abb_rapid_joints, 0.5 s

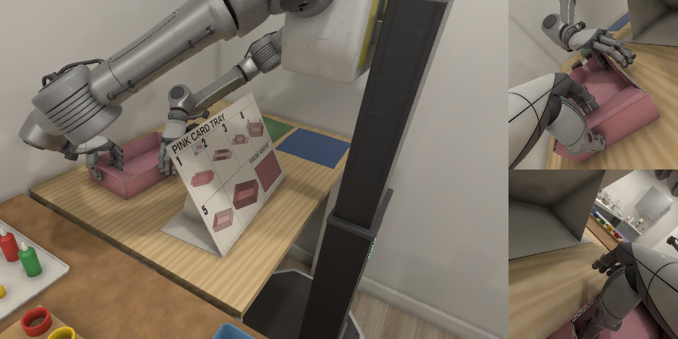R joints 43 15 -77 52 -61 52 76, 456 98 32, -11 23 -97, -44 86 26, 104, tips 9 -9 132, 25 111 135, 6 113 135, -11 113 131. L joints 35 46 -52 72 112 -60 -88, 569 262 52, -1 -19 -98, 5 98 -19, 45, tips 14 -22 134, 25 -82 135, 6 -84 135, -11 -79 131. Torso joints 941. Base. Camera -196 785 630, 40 -74 -54, -86 -51 7
T_ROB_R: MoveAbsJ [43.4,15.0,-77.2,52.1,-60.8,52.4,75.6], vmax, fine, tool0;
T_ROB_R: g_MoveTo 103.7;
T_ROB_R: Set_thumb [8.9,-9.3,132.5];
T_ROB_R: Set_index [25.1,110.5,135.5];
T_ROB_R: Set_middle [6.3,112.8,135.3];
T_ROB_R: Set_ring [-11.5,113.2,131.1];
T_ROB_L: MoveAbsJ [35.2,46.3,-51.8,72.2,112.0,-59.8,-88.4], vmax, fine, tool0;
T_ROB_L: g_MoveTo 45.1;
T_ROB_L: Set_thumb [13.8,-21.5,134.0];
T_ROB_L: Set_index [25.0,-81.6,135.2];
T_ROB_L: Set_middle [6.4,-84.1,134.7];
T_ROB_L: Set_ring [-11.1,-79.0,131.2];
Set_torso [940.7];
Set_base [0.0,0.0,0.0];

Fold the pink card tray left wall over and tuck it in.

T_ROB_R: MoveAbsJ [42.8,14.7,-76.7,51.2,-60.0,53.0,74.3], vmax, fine, tool0;
T_ROB_R: g_MoveTo 101.9;
T_ROB_R: Set_thumb [9.7,-5.7,133.0];
T_ROB_R: Set_index [25.3,113.2,134.4];
T_ROB_R: Set_middle [6.9,112.3,135.2];
T_ROB_R: Set_ring [-12.1,113.1,131.2];
T_ROB_L: MoveAbsJ [36.2,46.6,-55.0,73.2,109.4,-57.4,-86.0], vmax, fine, tool0;
T_ROB_L: g_MoveTo 38.7;
T_ROB_L: Set_thumb [13.9,-25.4,133.6];
T_ROB_L: Set_index [24.3,-80.1,135.2];
T_ROB_L: Set_middle [6.1,-81.3,134.8];
T_ROB_L: Set_ring [-11.1,-78.0,131.2];
Set_torso [939.9];
Set_base [0.0,0.1,0.0];
